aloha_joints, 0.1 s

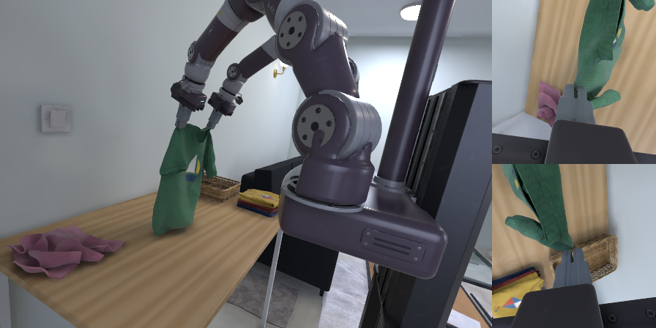R joints 6 14 20 90 0 31 -97, 554 -244 408, 42 -4 -91, 91 1 42, 1. L joints -26 29 4 85 0 35 -64, 550 -53 410, 38 -19 -90, -92 -4 -38, 2. Torso joints 821. Base. Camera 39 582 463, 37 -91 -19, -90 -40 14
[-0.459, 0.514, 0.077, 1.491, 0.002, 0.615, -1.109, 0.02, 0.112, 0.240, 0.348, 1.565, 0.004, 0.548, -1.688, 0.02, 0.821, 0.000, 0.000, 0.000]

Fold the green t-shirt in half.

[-0.440, 0.519, 0.065, 1.454, 0.008, 0.569, -1.134, 0.03, 0.104, 0.243, 0.337, 1.532, -0.007, 0.491, -1.682, 0.03, 0.821, 0.000, 0.000, 0.000]
